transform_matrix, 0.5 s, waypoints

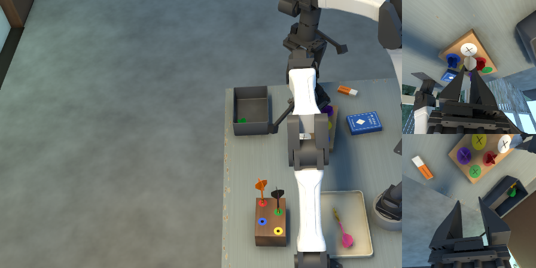R 395 -251 150, 5 20 -98, 6 98 20, 40. L 331 -91 85, -8 -33 -94, 93 -37 5, 17. Camera -246 841 1323, 49 -45 -75, -77 -62 -13
right matrix: -0.997 0.056 0.051 0.395 0.065 0.978 0.198 -0.251 -0.038 0.201 -0.979 0.150; gripper: 0.040
left matrix: 0.363 0.929 -0.076 0.331 0.871 -0.367 -0.326 -0.091 -0.331 0.052 -0.942 0.085; gripper: 0.017

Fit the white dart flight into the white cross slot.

left matrix: 0.337 0.935 -0.113 0.330 0.881 -0.356 -0.311 -0.092 -0.331 0.005 -0.944 0.073; gripper: 0.016
